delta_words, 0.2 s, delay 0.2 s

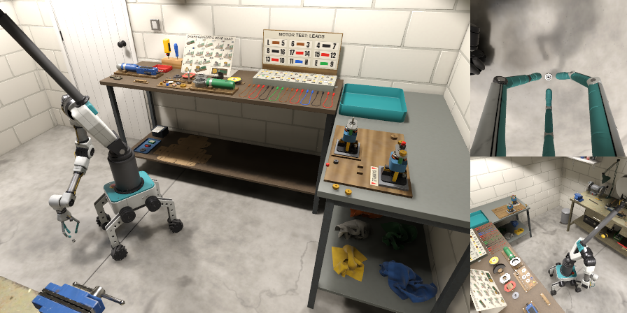R -1159 1569 1489, 0 100 0, -87 0 -49, 37, tips 0 -25 200, 21 12 200, -21 13 199. Base. Camera 1658, -1 54 84, 100 2 0

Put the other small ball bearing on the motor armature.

R left 6 down 14 away 4 close 1t500500500i500500500m500500500 B500500500
